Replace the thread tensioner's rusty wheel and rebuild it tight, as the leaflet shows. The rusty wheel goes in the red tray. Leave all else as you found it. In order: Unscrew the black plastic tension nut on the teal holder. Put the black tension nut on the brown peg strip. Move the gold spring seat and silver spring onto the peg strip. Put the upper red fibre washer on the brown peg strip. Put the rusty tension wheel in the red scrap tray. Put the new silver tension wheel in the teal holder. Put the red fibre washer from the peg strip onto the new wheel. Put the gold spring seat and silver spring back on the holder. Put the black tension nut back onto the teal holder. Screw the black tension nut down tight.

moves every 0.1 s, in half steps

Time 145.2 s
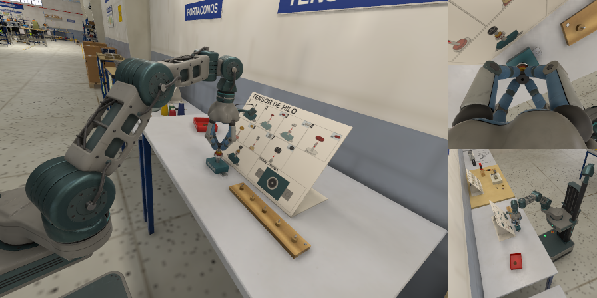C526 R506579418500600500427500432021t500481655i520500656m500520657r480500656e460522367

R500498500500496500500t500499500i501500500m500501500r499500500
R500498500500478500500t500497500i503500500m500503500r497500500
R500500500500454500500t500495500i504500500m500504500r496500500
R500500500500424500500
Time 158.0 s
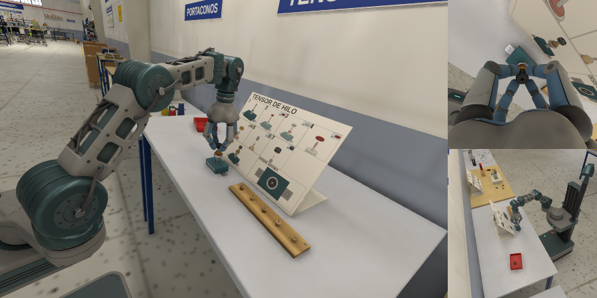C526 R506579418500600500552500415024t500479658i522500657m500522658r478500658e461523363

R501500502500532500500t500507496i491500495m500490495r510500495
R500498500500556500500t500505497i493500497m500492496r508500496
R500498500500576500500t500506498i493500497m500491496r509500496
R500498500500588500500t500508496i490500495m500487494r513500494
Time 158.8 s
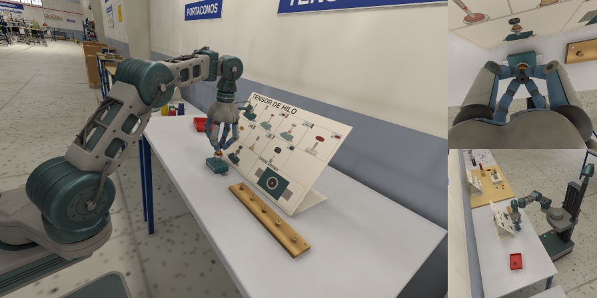C526 R506578418500600500453500412022t500480657i520500656m500521657r479500657e460523368

R500502500498556501500t500507496i490500495m500487493r513500493
Rt500507497m500487494r512500495
Rt500506497i491500496m500488494r511500495
Rt500507497i489500495m500486493r512500494
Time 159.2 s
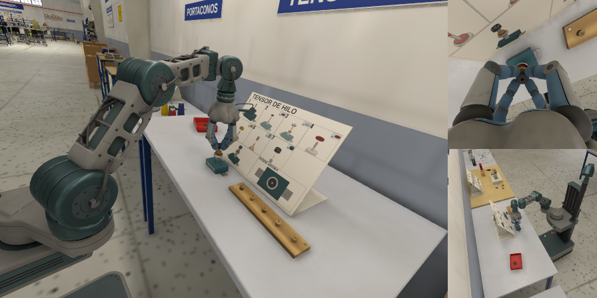C526 R506578418500600500433500426021t500480656i520500656m500521657r480500657e460522369

Rr513500494
hold
Rt500504498i494500497m500493497r506500497
Rt500500499i501500500m500501500r499500500
Rt500498500i502500500m500502500r498500500
Rt500496500i504500500m500504500r496500500
Rt500492501i508500500m500507500r493500500
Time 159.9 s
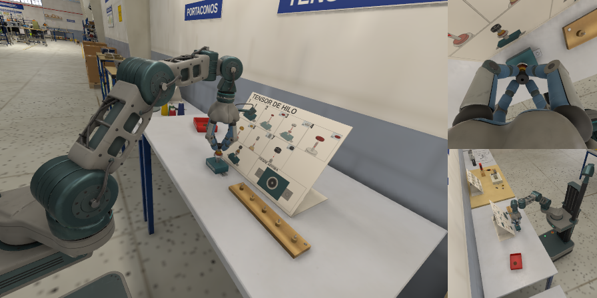C526 R506579418500600500433499426028t500477656i523500656m500524657r476500657e460522369

Rt500492501i507500501m500507500r493500500
Ri505500501r495500501
hold
hold
Rr501500500
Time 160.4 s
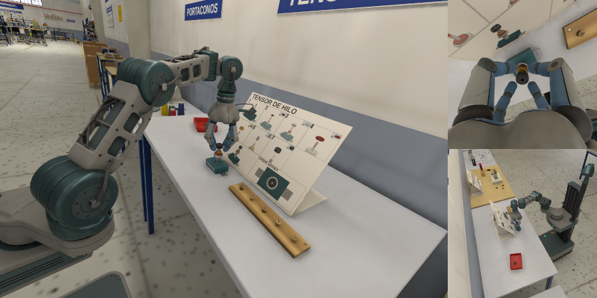C526 R506579418500600500433499426041t500470657i529500657m500530657r470500658e460522369

R500500500500496500500t500504499i495500499m500495499r506500498
R500500500500478500500t500501500i501500500m500501500r501500500
R500500500500454500500i501500500m500500501
R500498500500428500500i502500501m500501501
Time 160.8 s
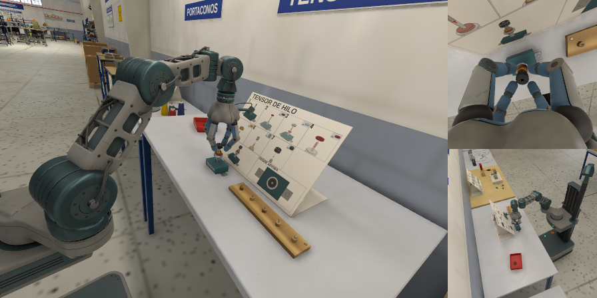C526 R506579418500600499452499412039t500472657i529500657m500529657r472500657e460522368

R500498500500410500500
R500498500502404499500
R500498500503402501500
R500498500501402502500
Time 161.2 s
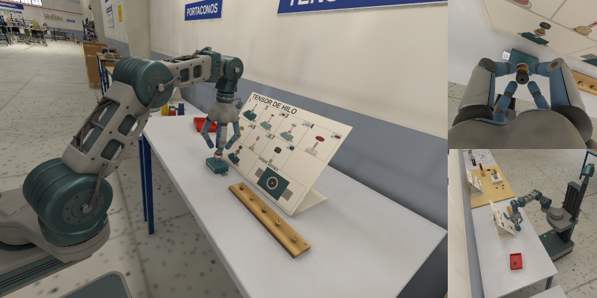C526 R506579418500600500521500402039t500471657i529500658m500529658r472500657e460522365

R500498500501410502500
R502498499500444500500
R502498499500480500500
R502498504
